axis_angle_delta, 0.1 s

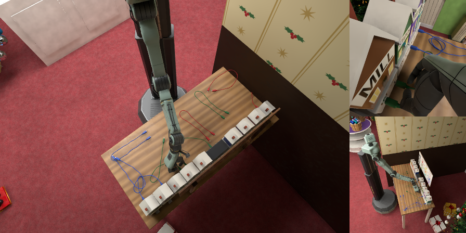R 733 145 24, 15 39 -91, 58 -78 -24, 6, tips 22 39 129, 24 75 130, 8 52 89, -13 48 79. Base. Camera 978 175 1485, -38 -3 -92, 1 100 -4

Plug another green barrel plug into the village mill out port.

position: 0.2 0.0 0.1; gripper: 0.0; thumb: 0.1 0.4 0.0; index: 0.1 -0.5 0.0; middle: 0.0 0.0 0.0; ring: 0.0 0.0 -0.1
base: 0.0 0.0 0.0
